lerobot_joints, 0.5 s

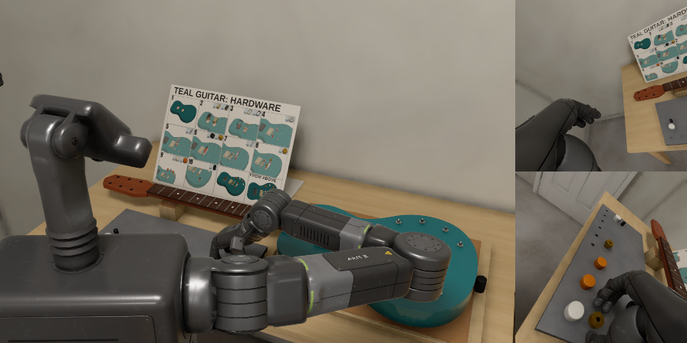R joints 68 69 -70 130 78 -54 1, 376 -179 20, 0 -1 -100, 53 85 -1, 32, tips 15 23 124, 24 70 125, 6 70 125, -10 41 66, -21 39 60. L joints 137 51 -67 94 95 -116 46, 389 269 460, 1 -1 -100, -100 0 -1, 96, tips 15 12 123, 21 -106 124, 4 -106 125, -13 -107 122, -28 -104 102. Torso joints 227. Base. Camera -529 -263 817, 86 2 -51, 1 -100 -2
{"right_j1.pos": 68.0, "right_j2.pos": 69.4, "right_j3.pos": -70.3, "right_j4.pos": 130.2, "right_j5.pos": 77.6, "right_j6.pos": -54.4, "right_j7.pos": 1.1, "right_grip.pos": 33, "right_thumb_x.pos": 15.0, "right_thumb_y.pos": 23.4, "right_thumb_z.pos": 124.2, "right_index_x.pos": 23.8, "right_index_y.pos": 70.0, "right_index_z.pos": 125.2, "right_middle_x.pos": 6.3, "right_middle_y.pos": 70.3, "right_middle_z.pos": 125.0, "right_ring_x.pos": -9.5, "right_ring_y.pos": 40.7, "right_ring_z.pos": 66.1, "right_little_x.pos": -21.3, "right_little_y.pos": 38.9, "right_little_z.pos": 59.6, "left_j1.pos": 137.4, "left_j2.pos": 50.6, "left_j3.pos": -66.8, "left_j4.pos": 94.2, "left_j5.pos": 95.2, "left_j6.pos": -115.8, "left_j7.pos": 45.7, "left_grip.pos": 100, "left_thumb_x.pos": 15.0, "left_thumb_y.pos": 12.0, "left_thumb_z.pos": 123.1, "left_index_x.pos": 21.1, "left_index_y.pos": -105.7, "left_index_z.pos": 124.2, "left_middle_x.pos": 4.0, "left_middle_y.pos": -106.2, "left_middle_z.pos": 125.3, "left_ring_x.pos": -12.6, "left_ring_y.pos": -106.9, "left_ring_z.pos": 121.5, "left_little_x.pos": -28.2, "left_little_y.pos": -104.4, "left_little_z.pos": 102.2, "t1.pos": 227.1, "forward.pos": 0.0, "left.pos": 0.0, "turn_left.pos": 0.0}

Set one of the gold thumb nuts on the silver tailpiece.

{"right_j1.pos": 67.8, "right_j2.pos": 69.4, "right_j3.pos": -70.4, "right_j4.pos": 130.1, "right_j5.pos": 77.3, "right_j6.pos": -54.2, "right_j7.pos": 1.1, "right_grip.pos": 12, "right_thumb_x.pos": 15.0, "right_thumb_y.pos": 35.8, "right_thumb_z.pos": 124.2, "right_index_x.pos": 23.8, "right_index_y.pos": 58.6, "right_index_z.pos": 125.2, "right_middle_x.pos": 6.3, "right_middle_y.pos": 59.0, "right_middle_z.pos": 125.0, "right_ring_x.pos": -9.5, "right_ring_y.pos": 40.6, "right_ring_z.pos": 65.8, "right_little_x.pos": -21.0, "right_little_y.pos": 38.9, "right_little_z.pos": 59.4, "left_j1.pos": 137.4, "left_j2.pos": 50.6, "left_j3.pos": -66.8, "left_j4.pos": 94.2, "left_j5.pos": 95.2, "left_j6.pos": -115.8, "left_j7.pos": 45.7, "left_grip.pos": 100, "left_thumb_x.pos": 15.0, "left_thumb_y.pos": 12.0, "left_thumb_z.pos": 123.1, "left_index_x.pos": 21.1, "left_index_y.pos": -105.6, "left_index_z.pos": 124.2, "left_middle_x.pos": 4.0, "left_middle_y.pos": -106.2, "left_middle_z.pos": 125.3, "left_ring_x.pos": -12.6, "left_ring_y.pos": -106.9, "left_ring_z.pos": 121.5, "left_little_x.pos": -28.2, "left_little_y.pos": -104.4, "left_little_z.pos": 102.2, "t1.pos": 227.1, "forward.pos": 0.0, "left.pos": 0.0, "turn_left.pos": 0.0}
